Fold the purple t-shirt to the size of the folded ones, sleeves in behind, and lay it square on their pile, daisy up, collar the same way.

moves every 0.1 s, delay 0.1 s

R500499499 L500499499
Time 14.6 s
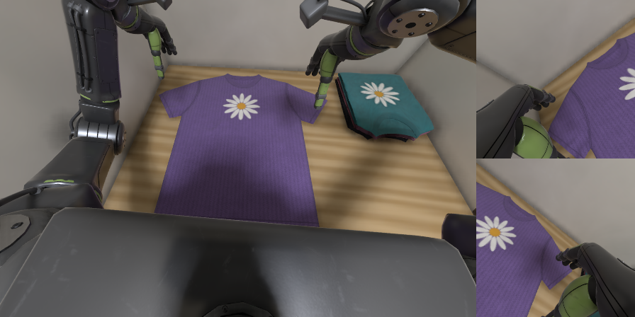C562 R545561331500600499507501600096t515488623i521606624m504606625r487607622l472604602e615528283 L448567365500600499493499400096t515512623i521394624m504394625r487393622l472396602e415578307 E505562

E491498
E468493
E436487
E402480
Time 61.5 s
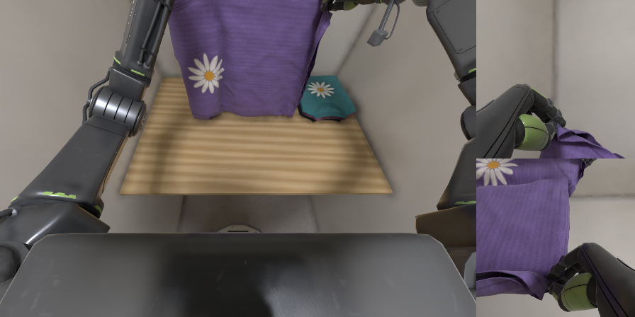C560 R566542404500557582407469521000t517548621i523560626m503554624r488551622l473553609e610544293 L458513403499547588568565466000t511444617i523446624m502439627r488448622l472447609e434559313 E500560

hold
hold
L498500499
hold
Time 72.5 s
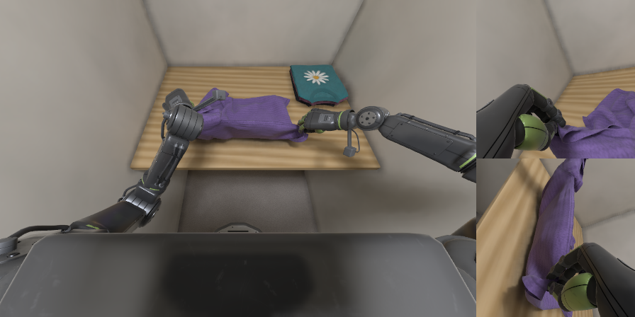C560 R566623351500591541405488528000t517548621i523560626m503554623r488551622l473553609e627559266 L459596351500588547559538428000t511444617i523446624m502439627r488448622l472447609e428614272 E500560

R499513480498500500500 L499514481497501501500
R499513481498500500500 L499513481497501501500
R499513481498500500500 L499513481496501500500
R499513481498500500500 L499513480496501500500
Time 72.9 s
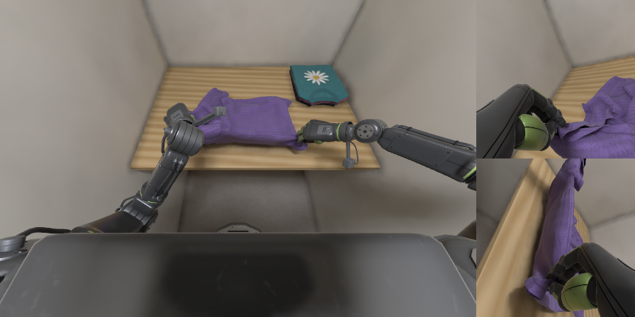C560 R566629344500593538405489528000t517548621i523560626m503554623r488551622l473553609e628559263 L459602343500590543558536427000t511444617i523446624m502439627r488448622l472447609e427616267 E500560

R499513480498500500500 L499513480497501501500
R499511482498500500500 L499512482498501501500e492503486
R499509484 L499509485498500500500
R499506488499500500500 L499507488498500500500
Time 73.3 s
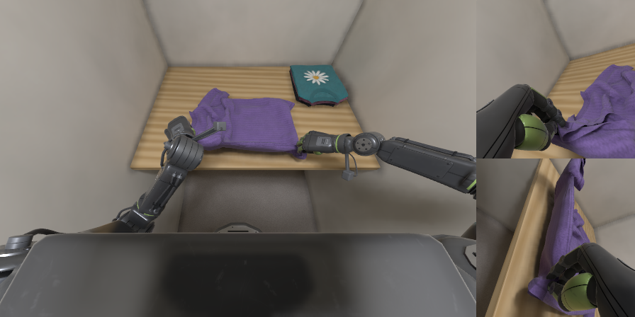C560 R566635335500594535405489529000t517548621i523560626m503554623r488551622l473553609e629559259 L459608335500592539556533424000t511444617i523446624m502439627r488448622l472447609e424618259 E500560

R499504491 L499504492
R499502495 L499502496
L499500498
hold
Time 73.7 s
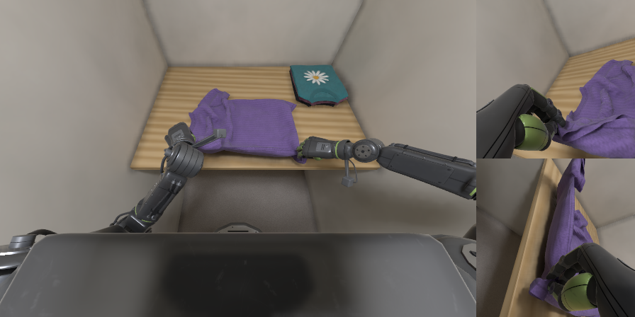C560 R566637332500594534405489529000t517548621i523560626m503554623r488551622l473553609e630559258 L459610332500593538556531424000t511444617i523446624m502439627r488448621l472447609e423619257 E500560

hold
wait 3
R499498501 L498498502
R499496502499500500500 L498497506
R500495504498499500500 L498496511500499499500
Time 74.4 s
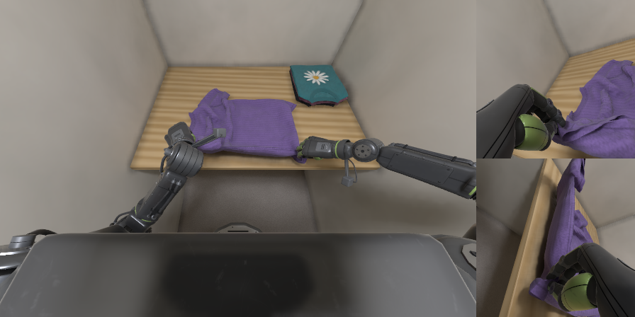C560 R566637333500594534405490529000t517548621i523560626m503554623r488551622l473553609e629559258 L458609333500593538556532424000t511444617i523446624m502439627r488448621l472447609e424619258 E500560

R500494506498498499500e499497506 L498495514
R499494507498498499500 L498495517500498499500
R499494508498498499500 L497496520500498499500
R499494509497498499500 L497496521500498499500
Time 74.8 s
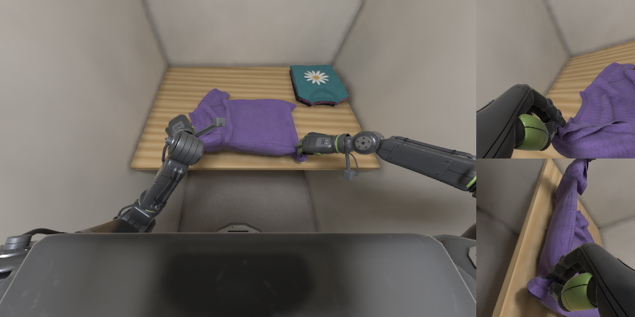C560 R566635336500595531404491526000t517548621i523560626m503554623r488551622l473553609e628559261 L458608341500593537559530425000t511444617i523446624m502439627r488448621l472447609e426617264 E500560

R499494509497498499500 L497497521500498499500
R499496510497498499500 L498498521500498499500e504494515
R499497510497498499500 L498498521501497499500e503494515
R499498510498498500500 L497499521501497499500
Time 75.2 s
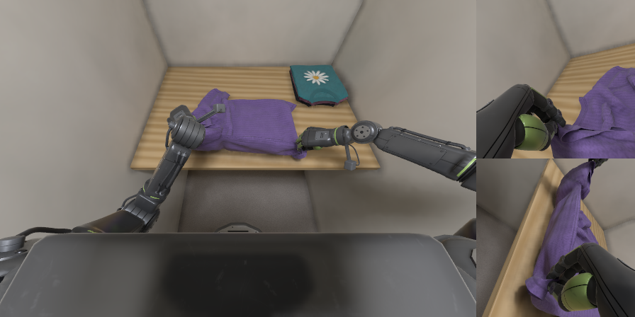C560 R566634341500597526403494523000t517548621i523560626m503554623r488551622l473553609e626560266 L457608351500593537562530427000t511444617i523446624m502439627r488448621l472447609e428615270 E500560

R499499510498498500500 L497501520500498499500
R500499510498498499500 L498503520500497499500
R499499510498498499500 L498505520500497499500
R499500511499498499500 L497507519501498499500e498493511
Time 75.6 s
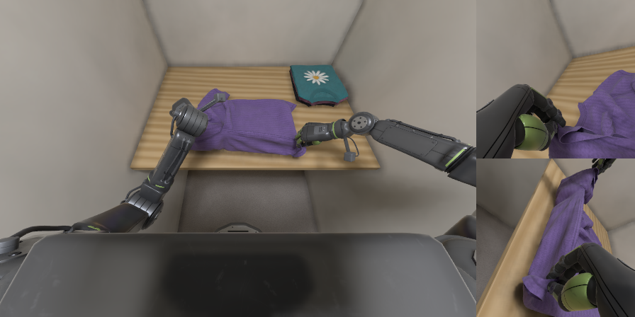C560 R566634345500597523402495520000t517548621i523560626m503554623r488551622l473553609e624562270 L457609360500593537565528429000t511444617i523446624m502439627r488448621l472447609e431613275 E500560

R499501511499498499500 L497509519501498499500e492491513
R499501510498498500500 L497510518500497499500e496492512
R499501510498498500500 L498510518500497499500
R499501510498498499500 L499511517500498499500
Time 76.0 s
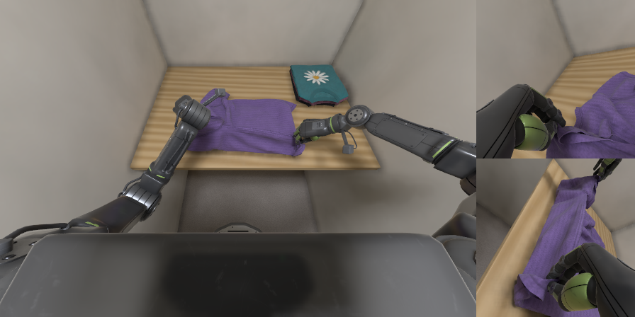C560 R566635350500598520402496517000t517548621i523560626m503554623r488551622l473553609e621564275 L456614369499593537568528432000t511444617i523446624m502439627r488448621l472447609e430610279 E500560

R500502509498498499500 L499511517501498498500e501494509
R500502509498497499500 L498512516501497498500e496491511
R499502509 L497513515500497499500e499493510
R498503508498498500500 L498514514500498499500
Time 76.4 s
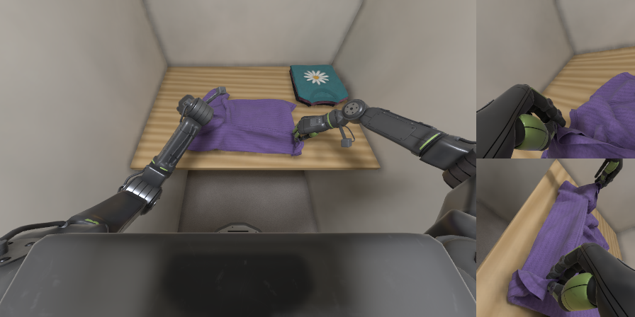C560 R566636355500598518401498514000t517548621i523560626m503554623r488551622l473553609e617565280 L456620376500593537571527435000t511444617i523446624m502439627r488448621l472447609e430607283 E500560

R499505507498498500500 L499515514500498499500
R500505507498498499500 L499515513500498499500
R500506507 L499516512500498499500
R499507507499499500500 L498517511501498499500
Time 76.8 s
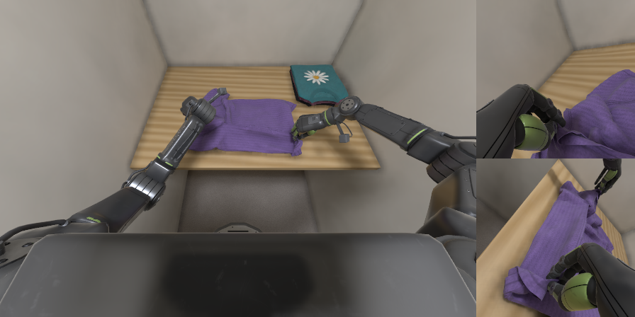C560 R566639358500599515401499511000t517548621i523560626m503554623r488551622l473553609e613568284 L456627383500593537573525436000t511444617i523446624m502439627r488448621l472447609e433606285 E500560

R499508506498499500500 L498517511501498499500
R499508505498498499500 L499518510
R499509505 L499518509500498500500
R499510504498499500500 L498519508500498500500
